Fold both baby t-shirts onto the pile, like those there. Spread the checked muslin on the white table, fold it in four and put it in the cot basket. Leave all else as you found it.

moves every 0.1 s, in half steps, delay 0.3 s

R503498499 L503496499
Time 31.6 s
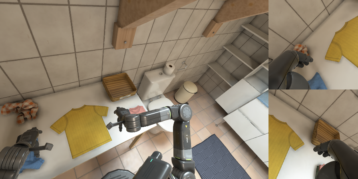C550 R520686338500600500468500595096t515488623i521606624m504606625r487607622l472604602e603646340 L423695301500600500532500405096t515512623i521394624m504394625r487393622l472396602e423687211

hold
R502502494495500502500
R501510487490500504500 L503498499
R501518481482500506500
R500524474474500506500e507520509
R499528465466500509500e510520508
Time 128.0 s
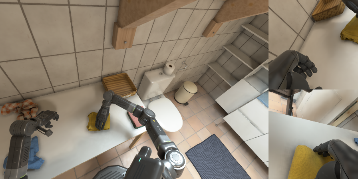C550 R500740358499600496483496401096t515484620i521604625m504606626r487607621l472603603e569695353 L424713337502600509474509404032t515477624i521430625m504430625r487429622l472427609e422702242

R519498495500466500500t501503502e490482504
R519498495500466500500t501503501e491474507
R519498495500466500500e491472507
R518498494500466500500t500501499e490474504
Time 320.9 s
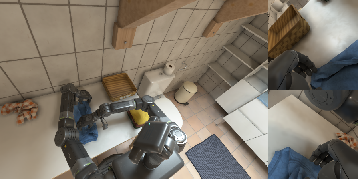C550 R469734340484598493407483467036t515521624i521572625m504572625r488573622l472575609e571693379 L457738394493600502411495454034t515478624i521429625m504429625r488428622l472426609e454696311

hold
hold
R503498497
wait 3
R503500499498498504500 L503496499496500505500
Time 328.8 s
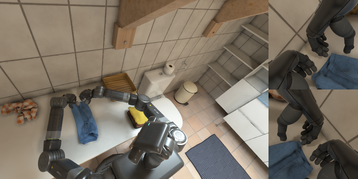C550 R457733394493600495414496551039t515519624i521574625m504574625r488574622l472577609e561688376 L438733384508600503500503400039t515480624i521426625m504426625r488425622l472423609e441709285

R501518498499502502500 L503518499
R503518499499502502500 L501518498501498498500
R503518499 L501518498
R503516499 L503516499500500500500
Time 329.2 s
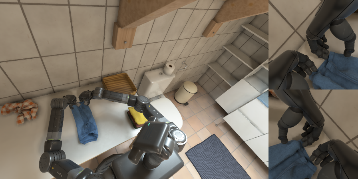C550 R456737393493600494415497553039t515519624i521574625m504574625r488574622l472577609e560690375 L438737384510599504502503400039t515480624i521426625m504426625r488425622l472423609e442711284

R503514499 L503514499
R503510499 L503508499
L503504499
Rt499500500
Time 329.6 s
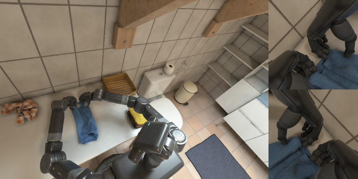C550 R456741393492599493416497554039t515519624i521574625m504574625r488574622l472577609e560692374 L438741384511599504503503400039t515480624i521426625m504426625r488425622l472423609e443712283

Lt501501500
hold
hold
Rt500501500r500496500l500496500 Lt500498500i500501500m500501500r500505500l500505500
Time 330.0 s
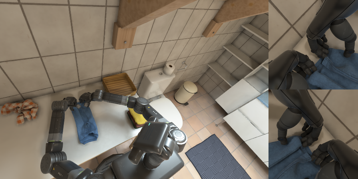C550 R456742393492599493416497554040t515519624i521574625m504574625r488574622l472577609e559693374 L438742384510599504503503400039t515480624i521426625m504426625r488425622l472423609e443713283

R505502498t500507500i499498500m500498500r500495500l500494500 L503500497t501493499i499504499m500502499r500507500l500506500
Rt500511498i499495499m500497499 Lt501488498i499506499m500504499
R505502498t501513498i500494499m500496499r500497500 L503500497t501488498i500506499l500503500
R505504498t501511498i500494500m500496500r500497500l500497500 L503500497t500491499i500505500m500503500r500502500l500502500
R504502495i500496500m500497500 L503498497t500494499i500505500m500503500r500503500l500503500
Rt500505499i500496500m500497500r500497500l500497500 L504498495t500495499m500504499r500503500l500504500
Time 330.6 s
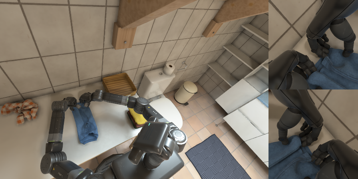C550 R456742392492599493416497554033t515524624i521572625m504572625r488570622l472572609e560693374 L438742384510599504503503400031t516475623i521430625m504428625r488431622l472429609e443713283

R506502496t500505499i500496499m500496499r500496500l501496500 Lt500495499i500504499m500504499r500504500l500504500
Ri500496499 L503498497i500504499m500504500l500504500
R505500498m500496500r500497500l500497500 L503498497t500497499r500503500
R505500498499500502500t500503500i500497500r500498500l500498500 L503498497i500503499m500503500
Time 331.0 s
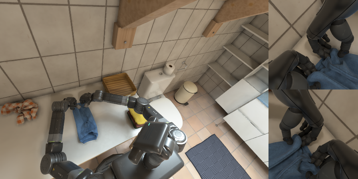C550 R457743392492599493416496554018t516534622i521566625m504569624r488567622l472569609e560693374 L438743383510599504503503400017t516466622i521435625m504432624r488434622l472432609e443713282

R506500496 L503498497t500497500i500503500r500502500l501502500
Rt500503500i500497500m500498500r500498500l500498500 L504498495
R504500495t500503500i500496500m500497500r500497500l500497500 Lt500497500i500503500m500502500r500502500
Rt500503499 L502498496502500501500t500497499i500503499m500503500r500502500l500502500
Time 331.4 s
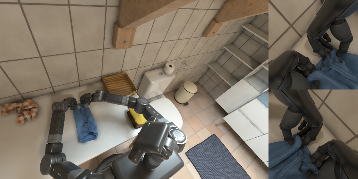C550 R457743392491599493416496554012t517537622i521563624m504565624r488563622l472565609e561694374 L439743383510599504503504400010t516462621i521438624m504436624r488438622l472436609e443714282

R506500496t500503499i500496499m500496500r500497500l500497500 L503498497t500497499i500504499r500503500l500502500
R506500496502500501500t500504499i500496499r500497500 L504498495t500497499m500503499l500502500
Rl500498500
Rm500497499 L503498497t500497499l500501500
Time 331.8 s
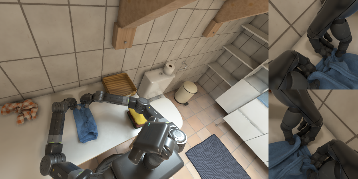C550 R457743391491599493416496554007t517540622i521560624m504563624r488560622l472562609e561694374 L439743382510599504503504400007t516461622i521440624m504437625r488440622l473438609e443714281

R505500498t500504499i500496499r500498499l500498500 L503498497r500501500
R506500496 L504498495m501502500
hold
Rm500497500r500499500e501496503 L502498496503500499500
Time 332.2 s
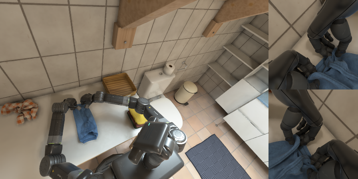C550 R458743391490599494416495554004t517541622i521559624m504560625r488558622l472560609e562694374 L439742382510599505503504400006t516460621i521441624m504439624r488442622l473440609e443714280

Rt500504499i499495499 Lt500496499i500503499m500502499l500501500
Rr500499500 L503500499500500500500
Rt500505499r500499500l500499500
Rt500506498m500497499r500498500
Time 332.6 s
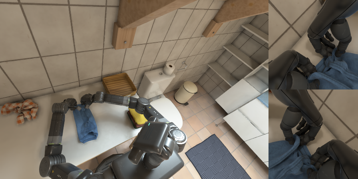C550 R458743390490599494416495554003t517541622i521559624m504560624r488557621l472558609e563694375 L439742381510599505503505400005t516460621i521441624m504439625r488443622l473440609e443715280

Ri500495498l500498500
Ri500494498
hold
hold
R505492498 L502488496
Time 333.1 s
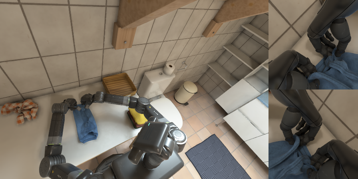C550 R458743390490599494416495553002t516541622i521559625m504559625r488555622l472557609e562694375 L439743381511599505503505400005t516460622i521441624m504439624r488443622l473441609e443715280

R506480496502502501500 L502476494502500501500
R508468492 L503466493
R508462490501500503500 L505462489502500501500m500502500
R511458489503500503500 L506458485503500503500
R513456486t500506498 L507456483i499504500r500501500
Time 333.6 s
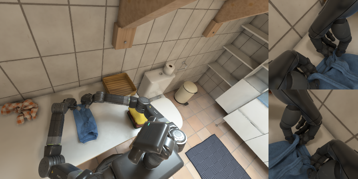C550 R458741390490599495416494554002t516541622i521558625m504557625r488554622l472556609e563693376 L439740381510599506503506400004t516460622i521441624m504439624r488443622l473441609e442714279

R514456482504500502500 L509456480504500502500t500496499
R516456478504498502500 L509454478504500502500m500502499l500501500
R519456475506500502500m501498499e514480513 L513456473506500502500t500495499i500504499m500503500r500501500
R522456473506500502500 L516456468505500504500m500503499r500502500l500502500
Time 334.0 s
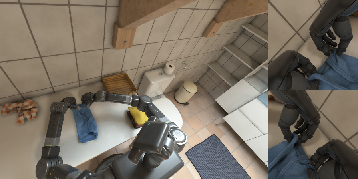C550 R460732387488599496416492554002t516541622i521558625m504557624r488554622l472556609e566691378 L440732378509599508503507400004t516460622i521441624m504440625r488443622l473441609e440713277

R522460468506500502500 L519462465505500504500t500494498i500505498
R523466466506500502500 L517466464506500502500m500503499
R523472466505500504500 L517470464506500502500l500501500
R523478466505500504500 L517476464506500502500
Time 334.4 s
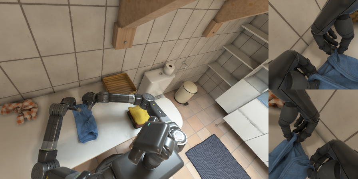C550 R464724382487599500416489553001t516542622i521558625m504557624r488554622l472556609e569688380 L443723372506599512503511401003t516460622i521442625m504441625r488445622l472443609e438712273

R521482470506500502500 L518480467505500504500
R518486473506500502500 L516486472504500502500
R511490483 L510490482
R505496493
